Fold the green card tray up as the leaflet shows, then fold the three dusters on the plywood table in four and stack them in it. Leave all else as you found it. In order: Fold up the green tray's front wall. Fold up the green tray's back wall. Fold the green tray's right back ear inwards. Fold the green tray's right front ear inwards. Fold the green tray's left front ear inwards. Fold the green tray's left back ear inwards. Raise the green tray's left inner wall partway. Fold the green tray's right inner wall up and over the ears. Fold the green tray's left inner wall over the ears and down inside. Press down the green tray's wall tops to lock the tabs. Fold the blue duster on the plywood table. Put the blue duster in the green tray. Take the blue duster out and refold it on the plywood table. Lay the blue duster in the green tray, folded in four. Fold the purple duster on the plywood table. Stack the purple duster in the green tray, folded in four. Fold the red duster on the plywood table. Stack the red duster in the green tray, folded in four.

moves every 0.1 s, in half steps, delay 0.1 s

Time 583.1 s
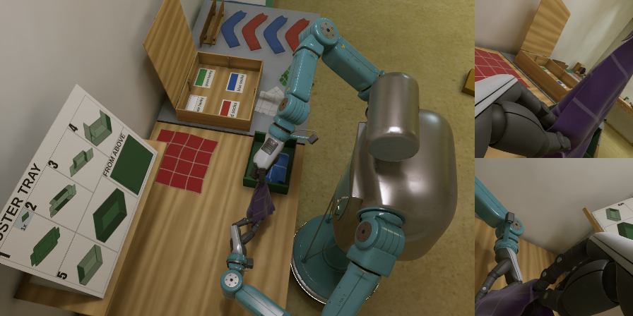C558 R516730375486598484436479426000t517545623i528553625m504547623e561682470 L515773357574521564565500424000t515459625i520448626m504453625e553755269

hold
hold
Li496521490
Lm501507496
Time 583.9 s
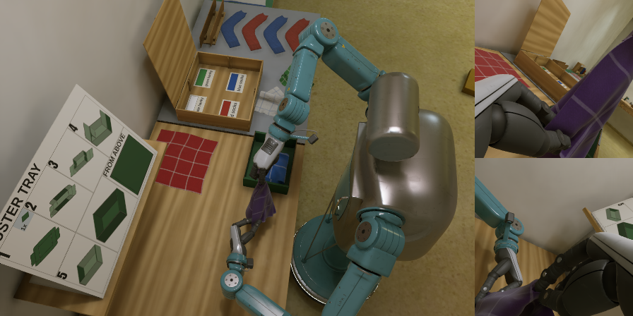C558 R516730375486598484436479426000t517545623i528553625m504547623e561682470 L515773357574521564565500424000t517457625i522448626m505457623e554755269

hold
hold
hold
hold
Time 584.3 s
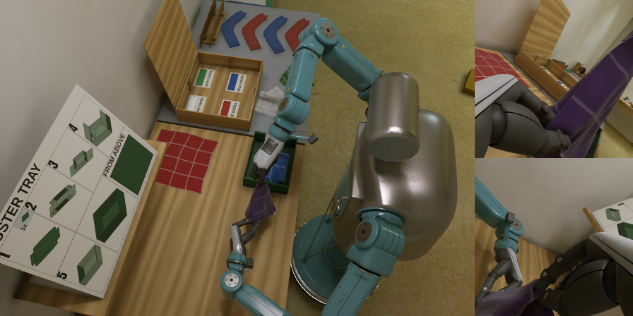C558 R516730375486598484436479426000t517545623i528553625m504547623e561682470 L515773357574521564565500424000t516457625i522448626m505458623e553755269

hold
hold
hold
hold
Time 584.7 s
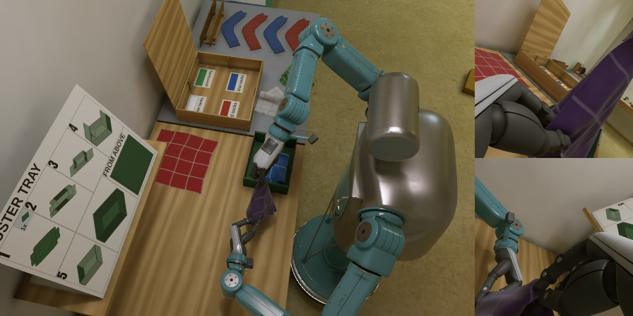C558 R516730375486598484436479426000t517545623i528553625m504547623e561682470 L515773357574521564565500424000t516457625i522448626m505458623e553755269

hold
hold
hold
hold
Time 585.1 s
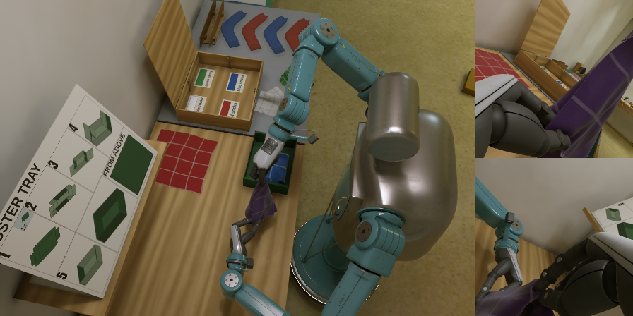C558 R516730375486598484436479426000t517545623i528553625m504547623e561682470 L515773357574521564565500424000t516457625i522448626m505458623e553755269

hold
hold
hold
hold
